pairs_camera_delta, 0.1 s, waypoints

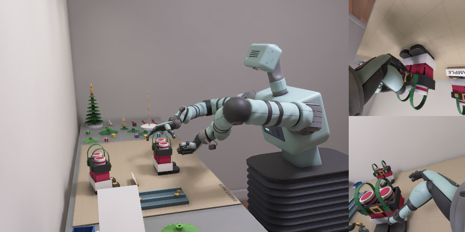R -62 98 1577, -7 62 -78, -99 3 11, 81, tips 13 -20 98, 18 99 98, 3 99 100. L 11 141 1479, -98 12 -15, 6 -57 -82, 2, tips 14 -29 90, 15 -50 92, 6 -36 61. Base. Camera 539, -3 -98 -20

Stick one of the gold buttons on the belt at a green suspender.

R: position x=-1 y=+24 z=-36 rotation rx=+0.2 ry=-0.3 rz=-0.1 thumb thumb_x=+0 thumb_y=-1 thumb_z=+0 index index_x=+0 index_y=+0 index_z=+0 middle middle_x=+0 middle_y=+0 middle_z=+0 | L: position x=-14 y=+1 z=-3 rotation rx=+0.7 ry=-2.1 rz=-1.1 grip=-1 thumb thumb_x=+0 thumb_y=+0 thumb_z=+0 index index_x=+0 index_y=+1 index_z=-1 middle middle_x=+0 middle_y=+0 middle_z=+0 | base forward=-1 left=+1 turn_left=+0.0
